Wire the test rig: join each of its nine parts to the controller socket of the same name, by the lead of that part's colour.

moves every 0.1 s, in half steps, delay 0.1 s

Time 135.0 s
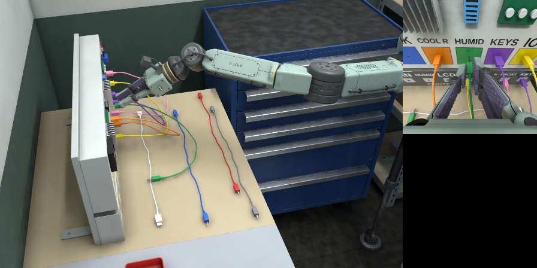C538 R440680525413548488484496599012e578655501

hold
hold
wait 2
R501500501
hold
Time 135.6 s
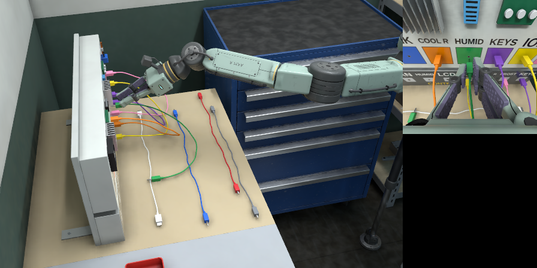C538 R440680525414549488483496599012e578655501

hold
hold
R496494499
R492492497
R490496499
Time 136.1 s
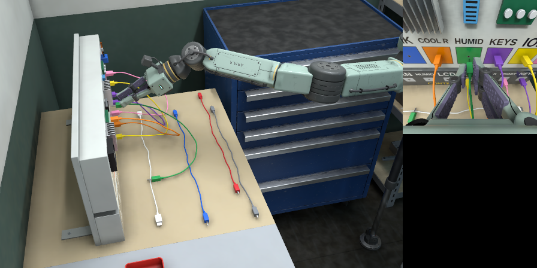C538 R440680525414549487483496599012e578655502

R492504500
R493504499
R493504499
R493502499
